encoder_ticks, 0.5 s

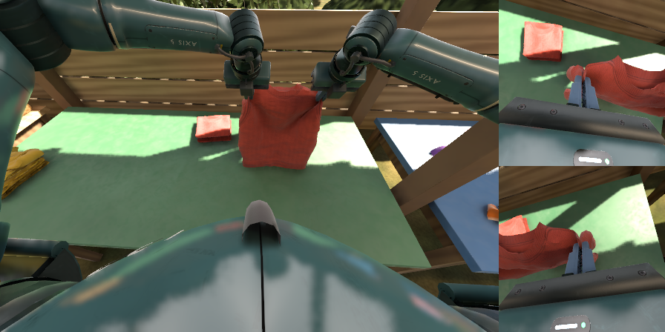R joints 91 42 -81 99 -117 80 -122, 589 -188 311, 57 -1 -82, -1 -100 0, 4. L joints 111 15 -109 86 -102 67 -105, 596 31 307, 56 0 -83, -1 -100 0, 4. Torso joints 451. Base. Head 3 52. Camera 105 4 572, 62 3 -78, 5 -100 0
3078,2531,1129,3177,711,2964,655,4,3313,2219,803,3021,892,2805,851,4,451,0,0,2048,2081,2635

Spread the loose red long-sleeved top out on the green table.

3055,2581,1122,3294,706,2986,719,3,3326,2242,784,3136,882,2817,937,1,452,0,0,2048,2081,2635
